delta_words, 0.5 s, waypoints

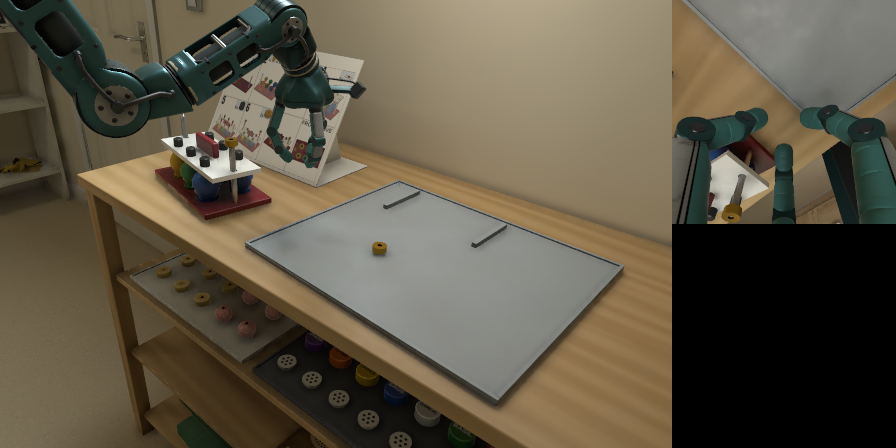R -48 318 862, -1 100 0, -50 -1 -87, 35, tips 0 -26 152, 22 13 152, -22 13 152. Base. Camera 468, 2 47 88, 100 -3 0

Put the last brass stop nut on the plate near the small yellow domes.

R right 140 down 89 near 99 cw 16 tipright 1 open 1t500500500i500501500m500500500 B500500500
